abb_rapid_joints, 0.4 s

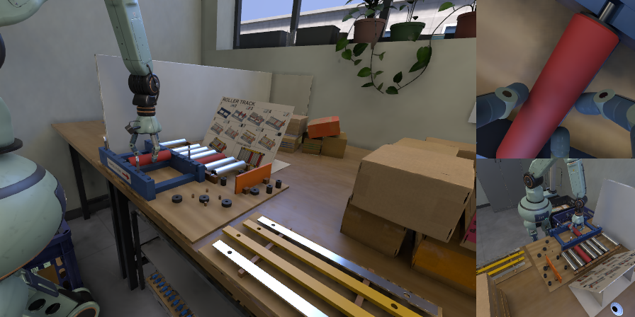R joints -22 37 119 -7 20 -60, 371 163 820, -2 -1 -100, 2 100 -1, 42, tips 0 -35 147, 20 16 144, -20 17 144. Torso joints 292. Base. Camera 15 -581 1108, 71 62 -34, 67 -74 6
MoveAbsJ [-22.3,36.6,118.6,-7.3,19.7,-60.1], vmax, fine, tool0;
g_MoveTo 42.1;
Set_thumb [0.0,-35.4,146.9];
Set_index [20.1,16.4,143.7];
Set_middle [-19.7,16.6,143.6];
Set_torso [291.8];
Set_base [0.0,0.0,0.0];

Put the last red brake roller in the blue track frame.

MoveAbsJ [-21.7,28.7,118.2,-5.1,28.0,-63.0], vmax, fine, tool0;
g_MoveTo 49.4;
Set_thumb [0.0,-35.3,146.0];
Set_index [27.2,18.2,145.2];
Set_middle [-27.3,18.5,145.1];
Set_base [0.1,0.0,0.0];
